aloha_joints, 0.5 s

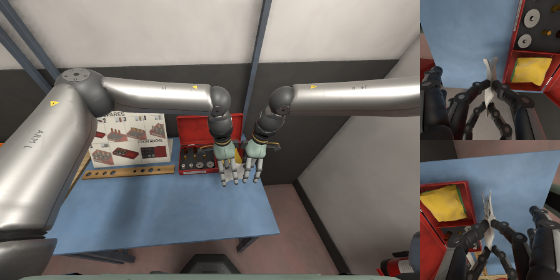R joints 115 39 -119 113 -61 16 -21, 489 -152 171, -2 17 -99, -100 -8 1, 0, tips 0 -10 146, 23 77 145, 0 8 148, -23 78 145. L joints 103 9 -101 97 -69 10 5, 484 -70 176, 2 -17 -99, 100 8 1, 0, tips 0 12 146, 23 -88 140, 0 -6 148, -23 -88 140. Torso joints 791. Base. Head 0 45. Camera 137 -1 670, 70 0 -71, 0 -100 0
[1.795, 0.151, -1.763, 1.700, -1.213, 0.178, 0.086, 0.00, 0.000, 0.012, 0.146, 0.023, -0.088, 0.140, 0.000, -0.006, 0.148, -0.023, -0.088, 0.140, 2.003, 0.678, -2.079, 1.977, -1.070, 0.282, -0.358, 0.00, 0.000, -0.010, 0.146, 0.023, 0.077, 0.145, 0.000, 0.008, 0.148, -0.023, 0.078, 0.145, 0.791, 0.000, 0.000, 0.000, 0.000, 0.785]

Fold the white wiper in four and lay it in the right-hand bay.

[1.783, 0.136, -1.779, 1.641, -1.205, 0.183, 0.051, 0.00, 0.000, 0.006, 0.143, 0.023, -0.088, 0.140, 0.000, 0.004, 0.144, -0.023, -0.088, 0.140, 1.986, 0.664, -2.088, 1.926, -1.061, 0.282, -0.403, 0.00, 0.000, 0.002, 0.141, 0.023, 0.077, 0.145, 0.000, -0.011, 0.140, -0.023, 0.078, 0.145, 0.791, 0.000, 0.000, 0.000, 0.000, 0.785]
